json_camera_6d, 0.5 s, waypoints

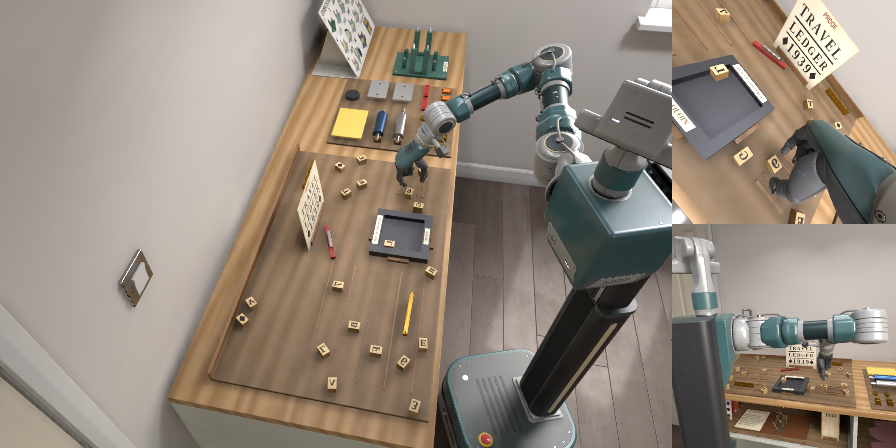R 231 -129 1549, 25 62 74, -96 23 14, 23, tips 15 20 125, 15 73 126, 6 43 74, -10 40 66, -21 39 59. Base. Camera 2030, -2 -66 -75
{"arm": {"position": [0.231, -0.129, 1.549], "rotation": [0.087, 0.748, -0.658, -0.963, 0.231, 0.135], "gripper": 0.023, "thumb": [0.015, 0.020, 0.125], "index": [0.015, 0.073, 0.126], "middle": [0.006, 0.043, 0.074], "ring": [-0.010, 0.040, 0.066], "little": [-0.021, 0.039, 0.059]}, "base": [0.000, 0.000, 0.000]}

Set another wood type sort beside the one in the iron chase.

{"arm": {"position": [0.277, -0.195, 1.636], "rotation": [0.244, 0.730, -0.639, -0.969, 0.205, -0.135], "gripper": 0.023, "thumb": [0.015, 0.020, 0.125], "index": [0.015, 0.073, 0.125], "middle": [0.006, 0.044, 0.075], "ring": [-0.010, 0.040, 0.066], "little": [-0.022, 0.039, 0.059]}, "base": [0.000, 0.000, 0.000]}
